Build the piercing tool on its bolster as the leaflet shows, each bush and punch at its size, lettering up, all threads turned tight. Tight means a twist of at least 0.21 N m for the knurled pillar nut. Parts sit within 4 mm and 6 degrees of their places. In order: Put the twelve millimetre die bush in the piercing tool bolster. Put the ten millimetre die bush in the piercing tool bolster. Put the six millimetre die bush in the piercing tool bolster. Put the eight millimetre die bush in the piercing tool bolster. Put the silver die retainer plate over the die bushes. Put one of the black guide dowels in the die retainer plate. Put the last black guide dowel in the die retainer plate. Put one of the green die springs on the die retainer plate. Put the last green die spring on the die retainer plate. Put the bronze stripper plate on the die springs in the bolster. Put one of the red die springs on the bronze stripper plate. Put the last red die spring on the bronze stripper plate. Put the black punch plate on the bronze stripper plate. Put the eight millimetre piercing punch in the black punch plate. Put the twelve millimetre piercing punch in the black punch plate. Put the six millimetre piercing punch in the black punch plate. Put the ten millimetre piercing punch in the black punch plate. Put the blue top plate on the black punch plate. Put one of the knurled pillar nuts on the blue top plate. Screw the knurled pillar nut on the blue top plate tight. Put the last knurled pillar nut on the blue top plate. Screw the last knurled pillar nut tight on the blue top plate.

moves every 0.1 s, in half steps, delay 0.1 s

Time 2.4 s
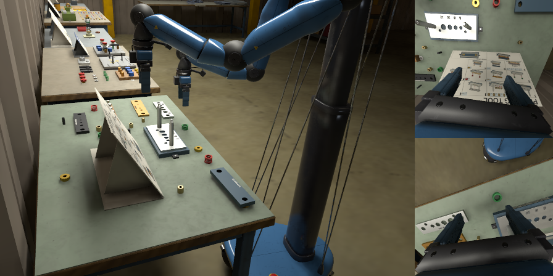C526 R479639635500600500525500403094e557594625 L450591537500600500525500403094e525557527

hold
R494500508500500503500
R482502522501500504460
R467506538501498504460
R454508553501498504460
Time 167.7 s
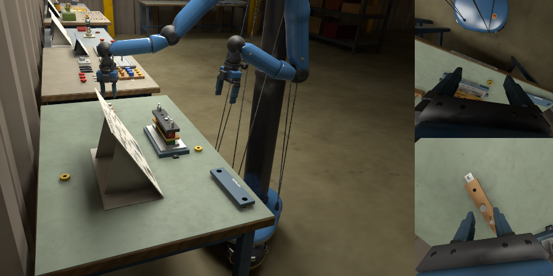C526 R385646657500600500600500507042e459571682 L526622604488599497556504417094e606593622

hold
hold
R499520501500500500491
R497538500
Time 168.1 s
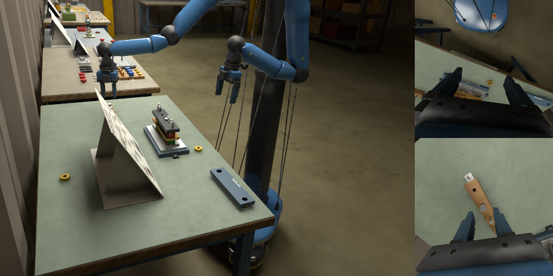C526 R385646657500600500600500507042e459571682 L526622604488599497556505417094e606593622

R499538501
R499532501
R500524500
R500514500
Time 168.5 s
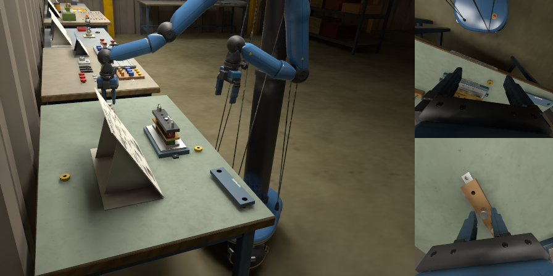C526 R385655657501600500600499507033e455567681 L526622604488599497556504417094e605593622

hold
hold
R500500500499500501467
R500500500
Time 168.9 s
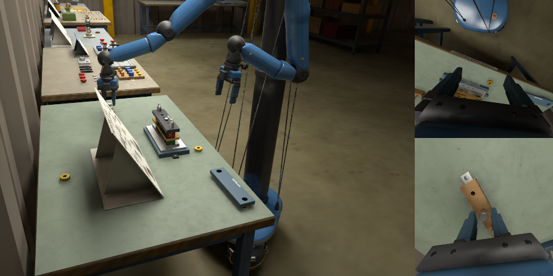C526 R385656657500600500600500507033e454566681 L526622604488599497556505417094e605593622

R500500500500500500500
hold
hold
hold
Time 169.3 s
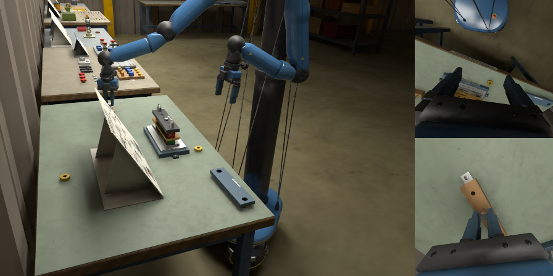C526 R385656657500600500600500507018e454566681 L526622604488599497556505417094e605593622

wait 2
R500496500
R500480500
R500462500
R501450499
R506442495
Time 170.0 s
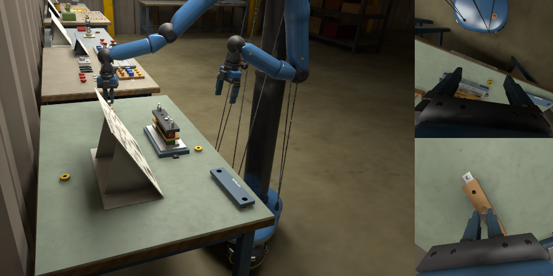C526 R384652657500600500600500507018e457569682 L526622604488599497556504417094e605593622

R518434475
R532430455500500503500
R542436437
R551446426499500501500
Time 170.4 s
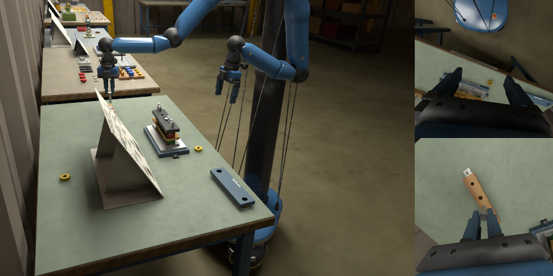C526 R388638652498600500600502507018e464574681 L526622605488599497556504417094e605593622

R557456420
R561464419499500501500
R564470422
R568478424
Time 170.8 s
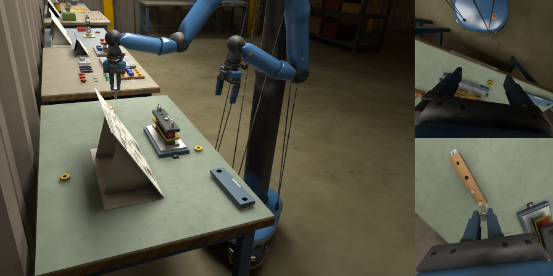C526 R400627635497600499600503507018e471578675 L526622604488599497556504417094e605593622

R572482425499500499500
R577484427
R581490431499500499500
R585496436
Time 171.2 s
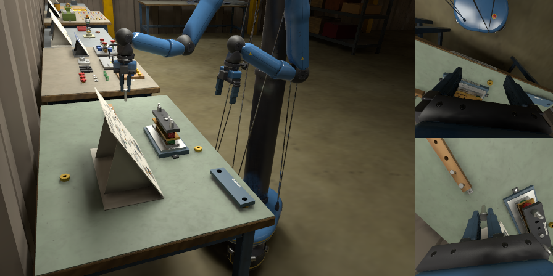C526 R416623618497600498600503507018e479580670 L526622604488599497556504417094e605593622

R587500441
R590504447500500497500
R590510456
R585512462500498497500
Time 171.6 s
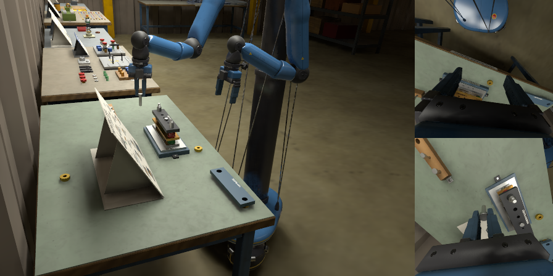C526 R436623605498600499600502507018e487582666 L526622604488599497556504417094e605593622

R576514473502500496500
R564512481
R550510489501500499500
R536508497
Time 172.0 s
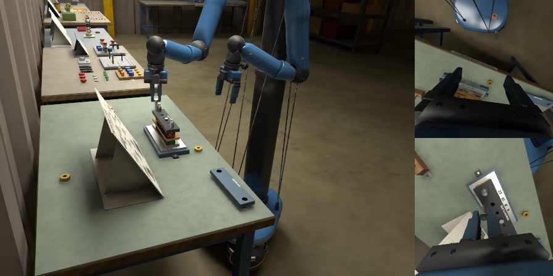C526 R453626599499600499600501507018e495584665 L526622604488599497556505417094e605593622

R518504499
hold
hold
hold
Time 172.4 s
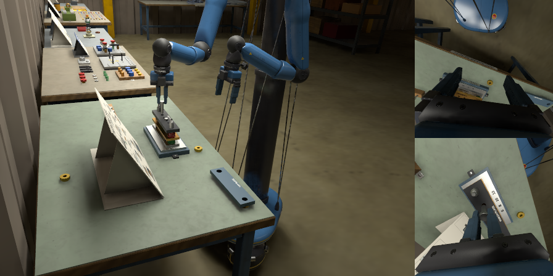C526 R458627598500600500600500507018e497585666 L526622604488599497556505417094e605593622

R500504500
R500510500
R501510501
R501508501
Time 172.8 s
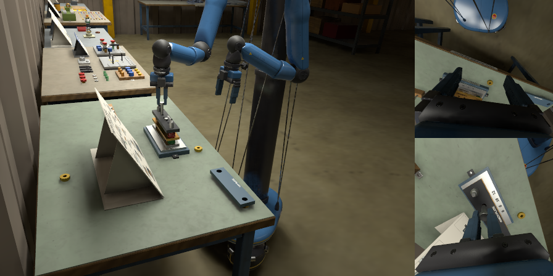C526 R458629598500600500600500507018e497585666 L526622604488599497556505417094e605593622

R500508500
R500508500
hold
hold
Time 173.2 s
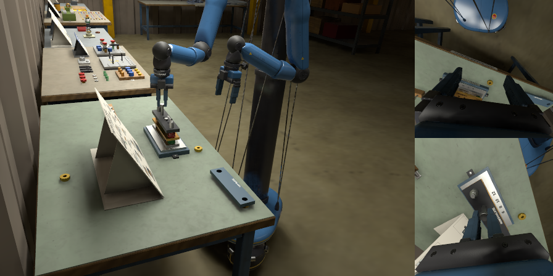C526 R458631598500600500600500507018e497586666 L526622604488599497556505417094e606593622

hold
R500510500
R500522500
R500526500
R500526500
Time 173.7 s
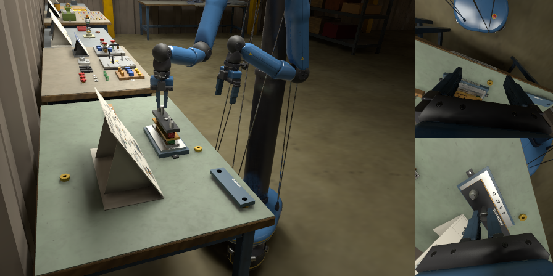C526 R458633598500600500600500507018e497586667 L526622605488599497556505417094e605593622

R500526500
R500524500
R500518500
R500512500
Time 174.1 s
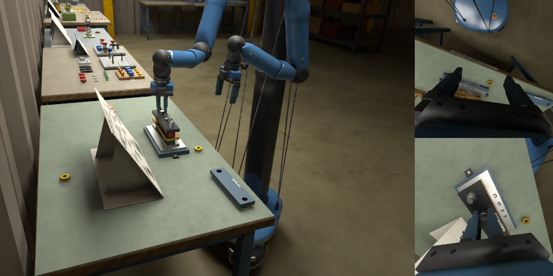C526 R458639598500600500600500507018e498586667 L526622604488599497556504417094e605593622

R500506500
R500504500
R500504500
hold
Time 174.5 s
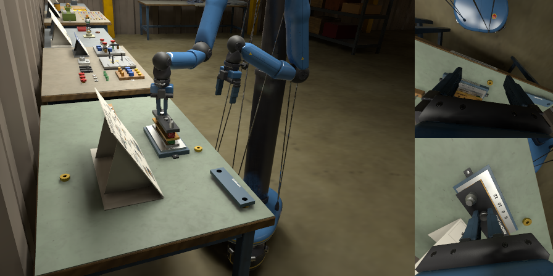C526 R458641598500600500600500507018e498586667 L526622605488599497556504417094e605593622

hold
R500504500501500499510
hold
hold
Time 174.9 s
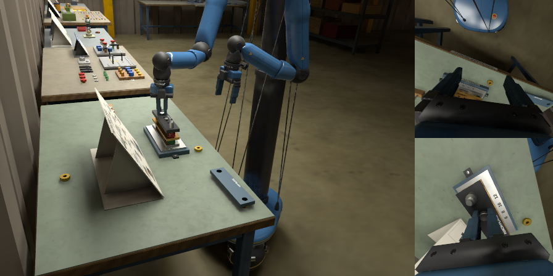C526 R458641598500600500600500507019e498586667 L526622605488599497556504417094e606593622

hold
R500498500
R497484500
R493468501
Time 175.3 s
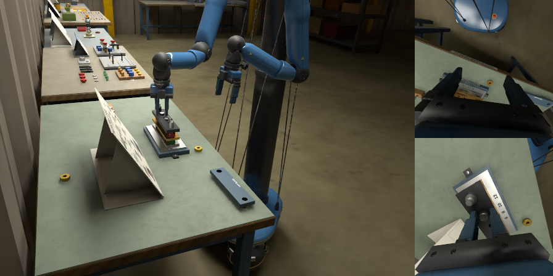C526 R458641598500600500600500507028e498586667 L526622604488599497556505417094e606593622

R474454505499500501500
R456446511496500501500
R434452526
R419468542499500501508
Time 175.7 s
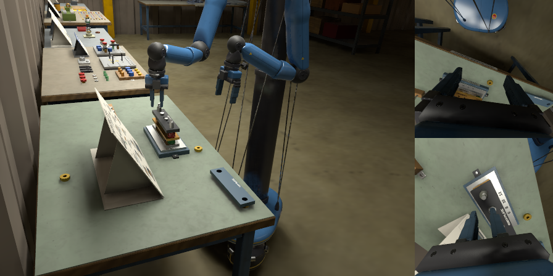C526 R450631600499600498600501507028e495585667 L526622604488599497556505417094e605593622

R413486553500500503500
R414500560500500503500
R415512564
R418520565
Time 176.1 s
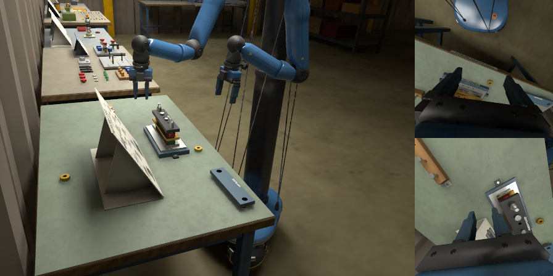C526 R431628612498600498600502507036e488584670 L526622604488599497556505417094e606593622

R420524563501500501500
R422528563
R421532565503500500500
R422532563
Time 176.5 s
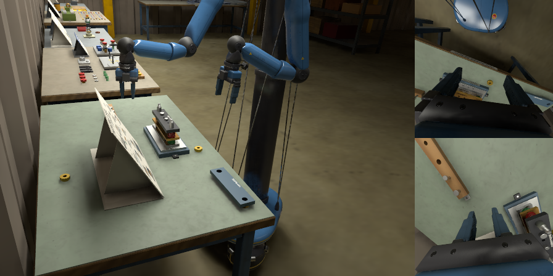C526 R413634626498600498600502508036e480582674 L526622604488599497556505417094e606593622

R425532561501500499500
R431534558501500499500
R441530549501500499500
R452524539
